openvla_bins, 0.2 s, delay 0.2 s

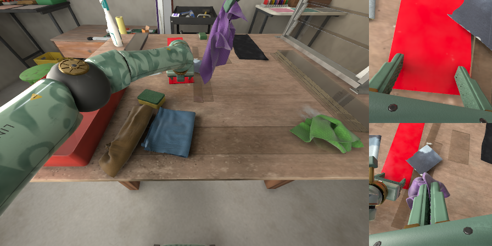R 124 -322 342, -10 -14 99, 87 -49 2, 4. L -18 -225 618, -2 -4 100, 100 -2 2, 75. Base. Head 0 50. Camera 347, 0 -64 -77

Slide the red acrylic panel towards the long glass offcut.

128 128 128 128 128 128 13 128 128 128 128 128 128 174 128 128 128 128 128
